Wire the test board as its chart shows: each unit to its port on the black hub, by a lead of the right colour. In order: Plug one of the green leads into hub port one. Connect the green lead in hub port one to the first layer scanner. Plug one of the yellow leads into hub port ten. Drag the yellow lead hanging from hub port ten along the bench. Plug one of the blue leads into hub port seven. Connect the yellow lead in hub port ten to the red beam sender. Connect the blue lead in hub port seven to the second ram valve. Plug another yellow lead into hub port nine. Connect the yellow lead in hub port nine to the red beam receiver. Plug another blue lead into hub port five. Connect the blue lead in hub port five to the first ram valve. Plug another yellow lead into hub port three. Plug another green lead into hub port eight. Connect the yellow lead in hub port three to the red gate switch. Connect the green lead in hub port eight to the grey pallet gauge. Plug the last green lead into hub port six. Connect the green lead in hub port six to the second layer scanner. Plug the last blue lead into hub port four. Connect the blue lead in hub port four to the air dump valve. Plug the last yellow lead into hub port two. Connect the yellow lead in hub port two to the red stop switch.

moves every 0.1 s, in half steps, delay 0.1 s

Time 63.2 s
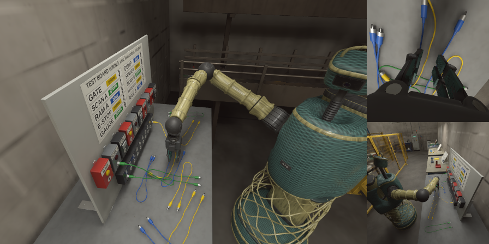C536 R490693430499600500599501485033e538602535

R498518502500500498483
R497536504
R498540502
R500534500
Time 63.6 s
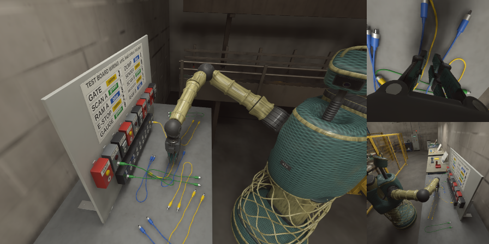C536 R489699431500600500599500485016e537604534

R502526500
R502518500e497514504
R502510500e499510508
hold
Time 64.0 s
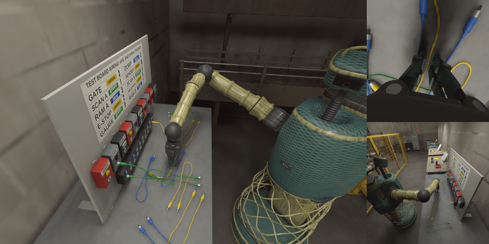C536 R489703431500600500599500485016e536606534

R500504500500500500484
hold
hold
hold
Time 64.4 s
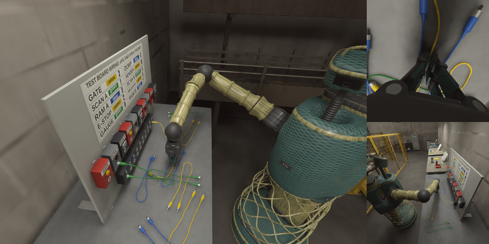C536 R489703431500600500599500485004e536606534

hold
hold
hold
hold
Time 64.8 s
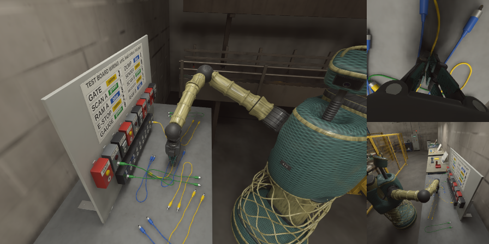C536 R489703431500600500599500485004e536606534

R503494510
R505486524
R505478540
R506478552
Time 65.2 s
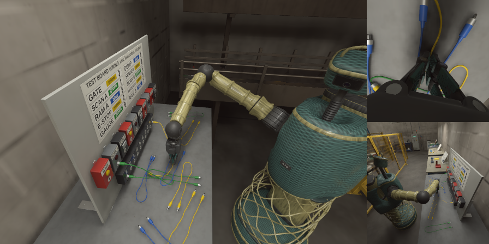C536 R490701436500600499599500485004e539607540

R507482558
R505486560e533524556
R505488560e533528554
R505492560e532528550
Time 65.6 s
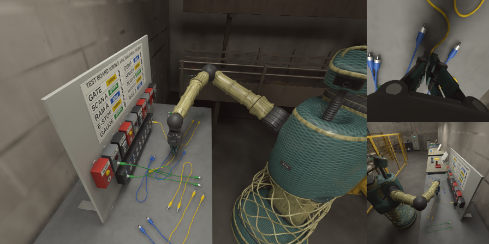C536 R491697449500600499599500485004e547612552

R505494558e532530549
R505494558
R505494560
R503496558
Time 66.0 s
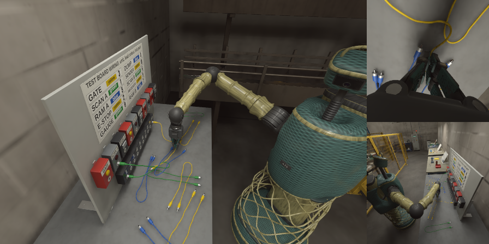C536 R492696463500600499599500485004e554619564

R504498548
R504498534
R502498516
hold
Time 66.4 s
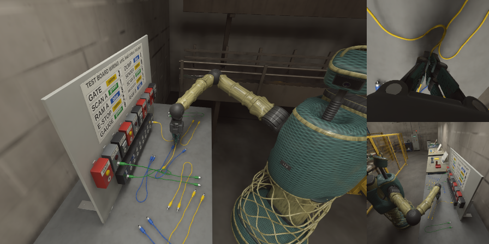C536 R492696471500600499599500485004e559625570

hold
hold
hold
hold
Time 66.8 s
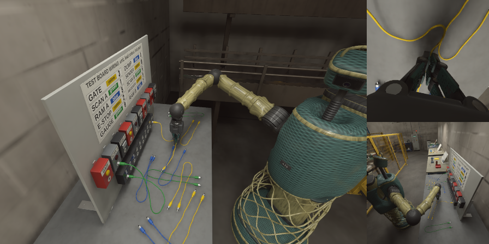C536 R492696471500600500599500485004e559625569

hold
hold
hold
R502498514
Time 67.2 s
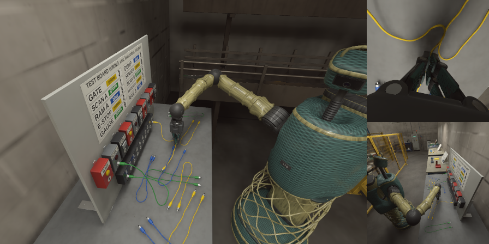C536 R492696471500600500599500485004e559625569

R502498530
R502500546
R501500558
R501500562
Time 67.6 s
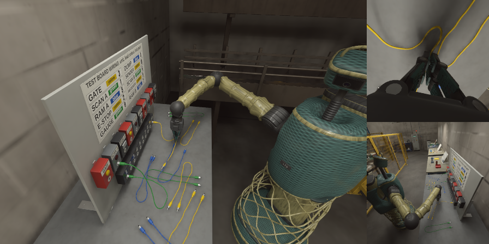C536 R492696480500600499599500485004e565633576

R501500562
R499502563502496500500
R499502563502492500500
R499502563502484500500
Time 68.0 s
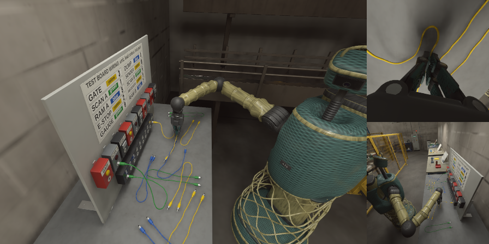C536 R492697494500600499599500488004e574648583

R499502563502476500500
R499502561502472500500
R499504561502472500500e530544513
R499504561502470500500e530534513
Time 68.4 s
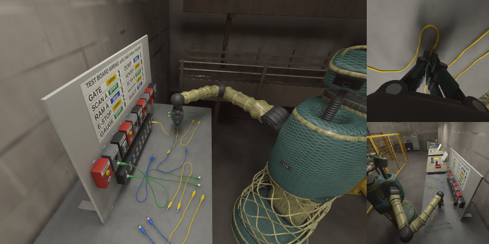C536 R492698508500600499600500507004e581661587

R499506561502470500500e532536512
R499506561502472502500e529538509
R499508561502472502500
R499512561502478500500
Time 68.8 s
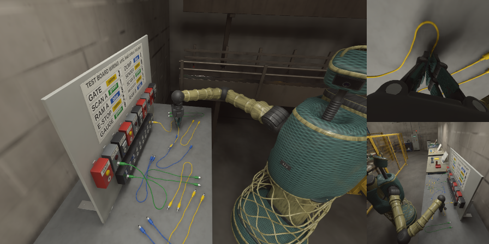C536 R492700522500600499596500529004e588670589

R499512557502484500500
R499510544e523516507
R500508532e517498508
R502504514e509492505
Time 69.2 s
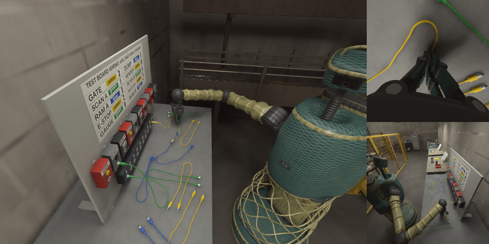C536 R491703533500600500593500536004e593673590

R502498500
hold
hold
hold
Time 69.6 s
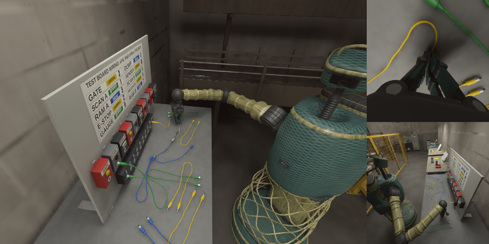C536 R491703534500600500593500536004e593672590

hold
R503498494
R503498494
hold
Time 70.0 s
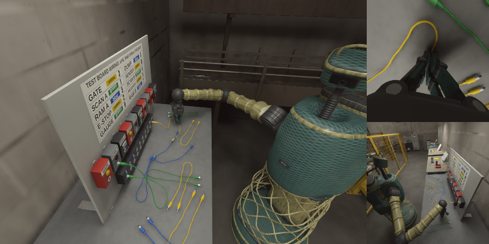C536 R491702533500600500593500536004e593672590

hold
R502502500
hold
hold
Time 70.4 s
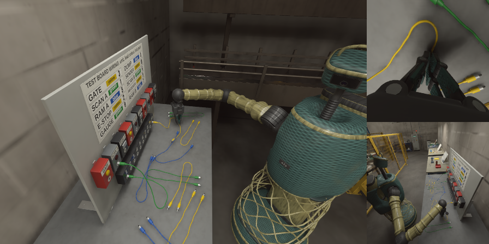C536 R492702533500600500593500536004e593672590

R498502500500500500530
hold
hold
hold
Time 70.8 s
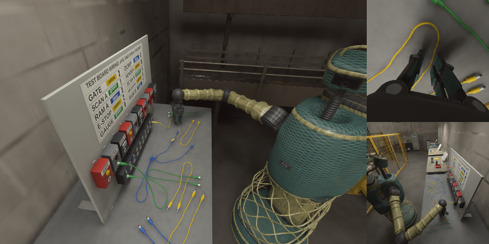C536 R491702533500600500593500536034e593672590

R502498500
R502482500
R500462500
R500448498
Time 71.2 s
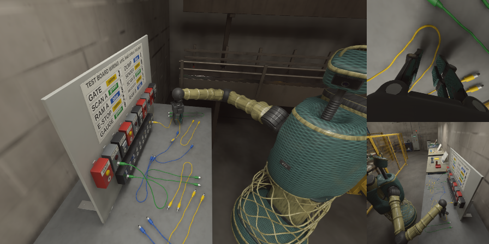C536 R491698533500600500593500536034e592671590

R502448498
R502466496
hold
hold
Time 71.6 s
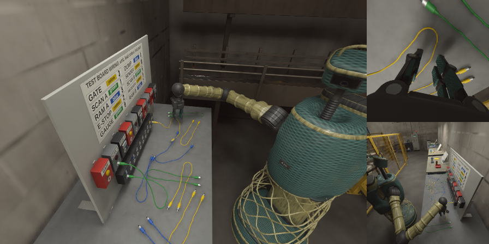C536 R491691533500600500593500536034e591669590

hold
hold
hold
R500500500
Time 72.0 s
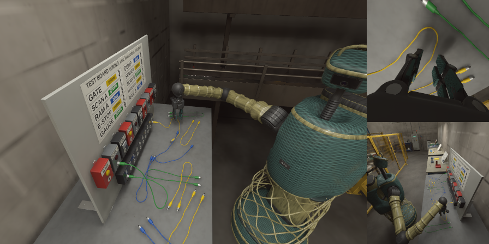C536 R491691533500600500593500536034e591669590

R500502502
hold
hold
hold
R502492482
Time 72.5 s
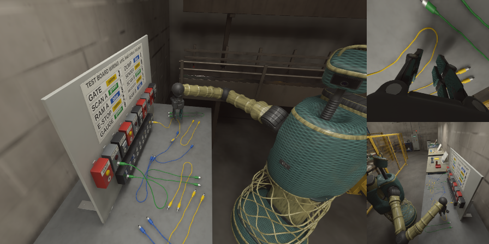C536 R491691533500600500593500536034e591669590

R502484468500506500500
R501484462500528500500
R502488464498550500500
R502490469498564500500
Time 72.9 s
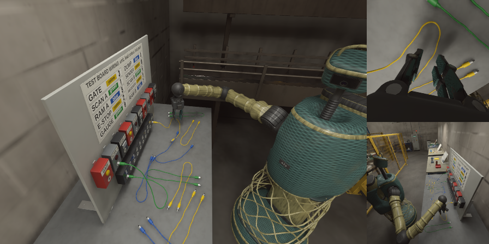C536 R491689527500600500598500522034e587665589

R501494474500574500500
R501498478498576500500
R502498480498576500500
R502498482498578500500
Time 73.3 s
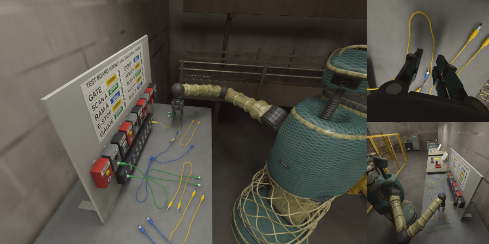C536 R492687522500600499594500466034e586663589

R500498480498578500500
R500500482498576500500
R500500484500576502500
R500500482500578502500
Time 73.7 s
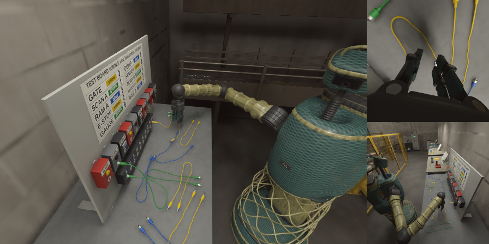C536 R492687517498600499559500419034e584661588

R500500482498578502500
R500500482498576502500
R502498482500576500500
R502498480500578500500
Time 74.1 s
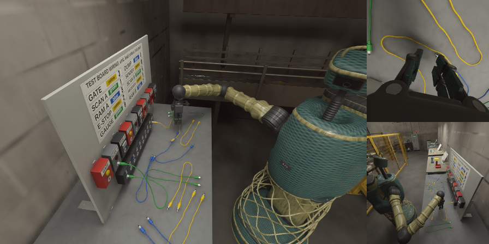C536 R492687513497600500503500400034e583659588

R501498478500578502500
R501498478500576502500
R502496480502576502500
R502498480502578502500
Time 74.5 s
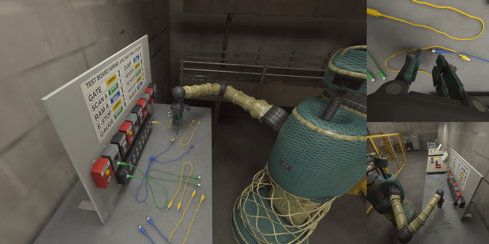C536 R492687509497600502447500415034e580655586

R501498478500578502500
R502500480500576502500
R502502480502576500500
R502502480502578500500
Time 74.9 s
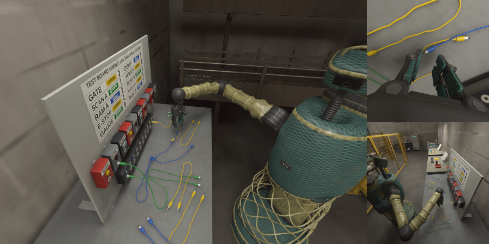C536 R492687504498600505408500460034e576651584

R501504476502576502500
R503508471500564502500
R502512468500550500500
R503522473500528500500
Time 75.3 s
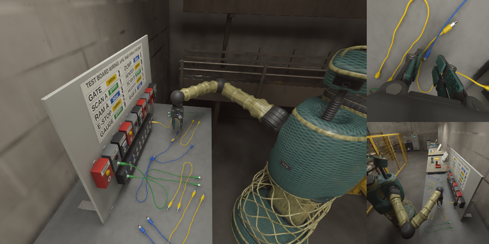C536 R492688499500600507401500512034e572646582

R502528484
R501520492
hold
hold
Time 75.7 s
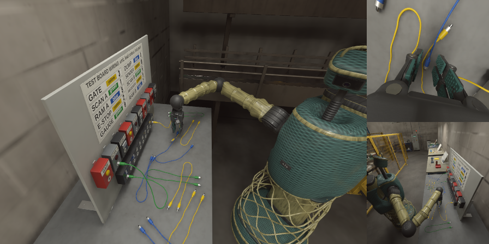C536 R492693496501600507402500520034e571645581

hold
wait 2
R500498500
hold
hold
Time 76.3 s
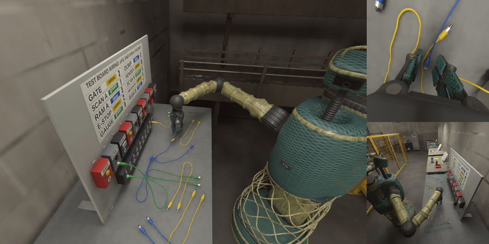C536 R492693496501600506402500520034e571645581

hold
R496516500500500500490
R494532501
R496538500
R500534500500502500500
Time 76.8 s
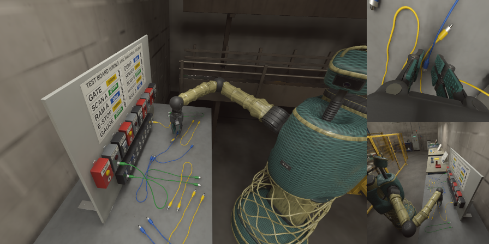C536 R491698496501600506402500520024e571646581

R502526498
R502518498
R500510500
hold
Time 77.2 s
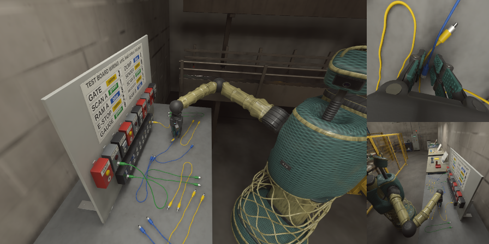C536 R491703496501600507402500521024e571646581

hold
R500504500500500500476
hold
hold
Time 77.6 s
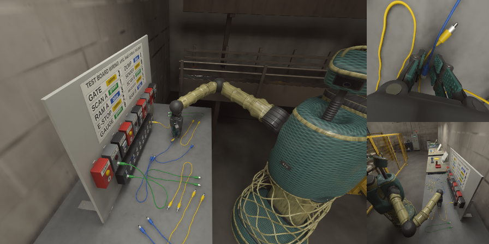C536 R491703496501600507402500521018e571646581

hold
hold
hold
R508488497
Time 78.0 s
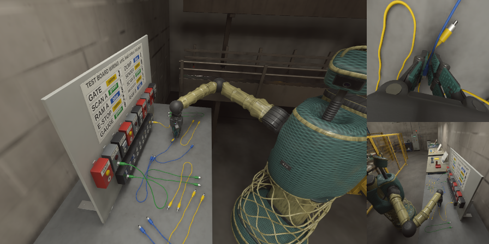C536 R491703496501600507402500521012e571646581

R518468496500498500500
R535444492500494500500
R551426486500486500500
R560416481500468500500
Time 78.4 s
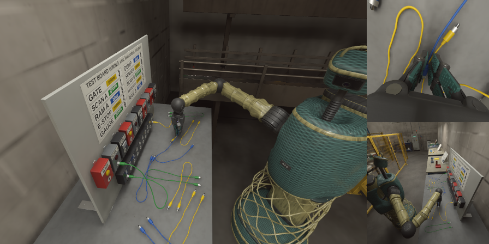C536 R497694495500600506401499517012e574648583

R562414478502450498500
R558416479502438498500
R554420477502432498500
R547420476502432498500
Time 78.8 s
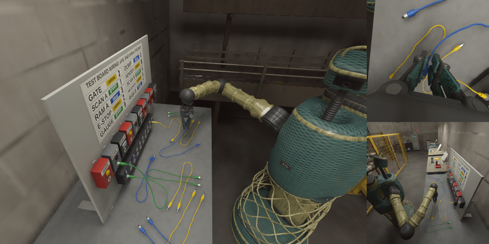C536 R509676491497600506403499478012e575648584

R543418471500432498500
R534416466500430498500
R522416463502432498500
R499424456502432498500
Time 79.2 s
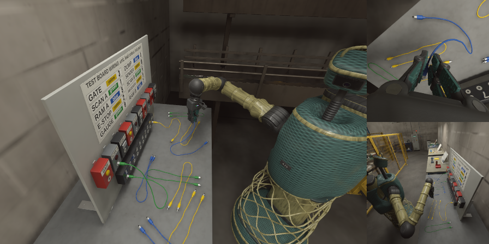C536 R518658484494600505427499432012e572640581

R472438451500434498500
R442468453498436500500
R418500457498438500500
R403528465500452502500
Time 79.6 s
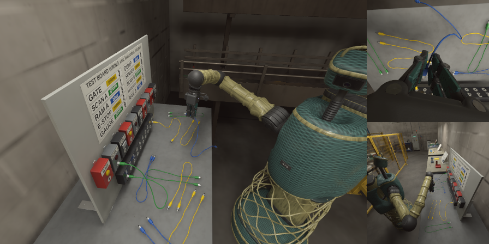C536 R509648474494600502469500405012e564625574

R398548470500468502500
R400564476498484502500
R403572481
R408580487498500504500
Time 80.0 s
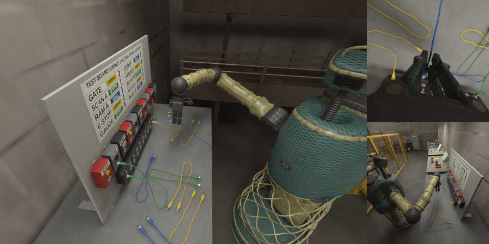C536 R487659468495600501490500401012e556619565

R412584490
R421580493
R431572498e470506471
R450552500e478512481
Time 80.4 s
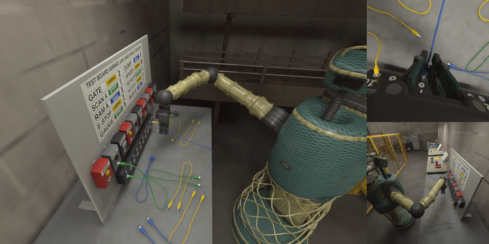C536 R469676466494600501490500401012e548618557

R466534502
R482516500
hold
R502498500
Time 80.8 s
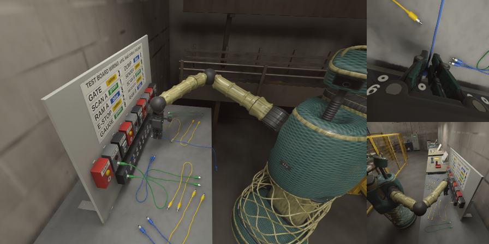C536 R462683466493600500490500401012e546619555

hold
hold
hold
hold
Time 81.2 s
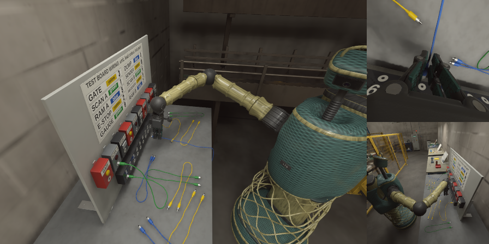C536 R462683466493600500489499401012e546619555

hold
hold
R485494494
R473492491
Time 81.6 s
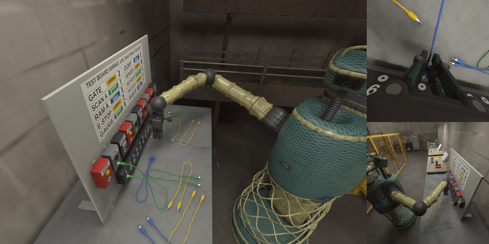C536 R462683466493600500489499401012e545619554

R473494493
R480498498
R484498500
R484500500
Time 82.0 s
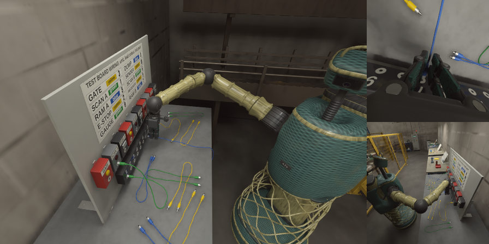C536 R456682465493600500489499401012e543617551

R482498500
R480500500
R482500500
hold
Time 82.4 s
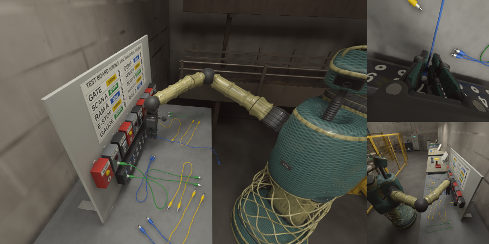C536 R453682465494600500489500401012e542616549

hold
hold
hold
R492498499
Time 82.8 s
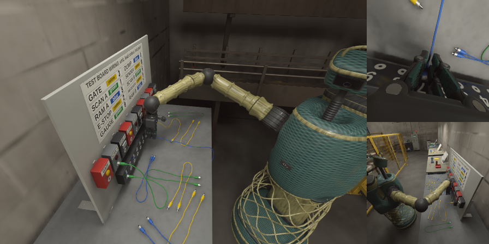C536 R453682465493600500489500401012e542617549

R496498498
R502498500
R506498499
hold
